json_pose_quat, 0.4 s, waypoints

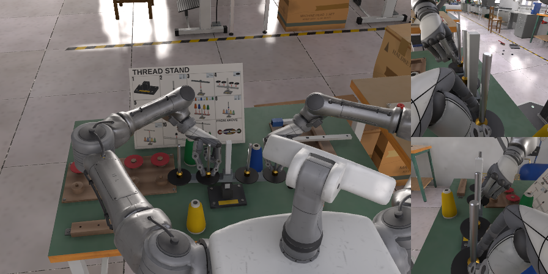R 552 -113 121, -49 17 -85, 32 95 0, 2, tips 16 36 133, 18 61 133, 7 47 76, -11 44 67. L 560 96 120, -60 6 -80, 9 100 0, 4, tips 16 -35 133, 17 -64 135, 7 -48 68, -11 -47 60. Base. Camera -358 210 1028, 76 -9 -64, -12 -99 -1
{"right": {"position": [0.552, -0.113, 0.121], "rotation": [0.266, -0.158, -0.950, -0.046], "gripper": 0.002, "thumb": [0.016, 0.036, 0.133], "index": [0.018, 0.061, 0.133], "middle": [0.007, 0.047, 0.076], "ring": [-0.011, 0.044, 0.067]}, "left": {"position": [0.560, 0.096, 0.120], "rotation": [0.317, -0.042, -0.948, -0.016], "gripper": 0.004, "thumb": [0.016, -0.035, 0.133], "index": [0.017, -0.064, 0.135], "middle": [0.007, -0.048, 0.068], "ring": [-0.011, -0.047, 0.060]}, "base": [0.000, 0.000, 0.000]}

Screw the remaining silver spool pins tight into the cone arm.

{"right": {"position": [0.552, -0.112, 0.119], "rotation": [0.267, -0.158, -0.950, -0.048], "gripper": 0.000, "thumb": [0.016, 0.040, 0.132], "index": [0.017, 0.061, 0.134], "ring": [-0.011, 0.044, 0.068]}, "left": {"position": [0.559, 0.095, 0.120], "rotation": [0.316, -0.121, -0.940, -0.044], "gripper": 0.000, "thumb": [0.019, -0.067, 0.119], "index": [0.023, -0.033, 0.119], "ring": [-0.011, -0.046, 0.060]}, "base": [0.000, 0.000, 0.001]}
